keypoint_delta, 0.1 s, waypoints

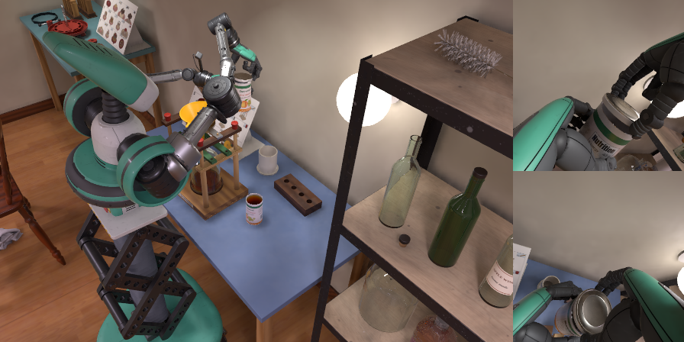R -44 804 1439, -10 99 -12, 94 13 30, 64, tips 15 8 124, 23 87 125, 6 87 125, -10 43 56, -22 42 51. L -50 870 1431, 59 21 -78, -79 0 -61, 58, tips 17 -14 124, 20 -87 127, 4 -87 126, -13 -86 122, -28 -86 110. Base. Camera 2045, 0 66 75, 100 -1 0

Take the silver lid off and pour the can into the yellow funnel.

R500505500514501504483498494t501512500i500494500m500495500r500499500l501500500 L500499500511502509489501492t500472494i500506500m501517497r501503500 B500500500
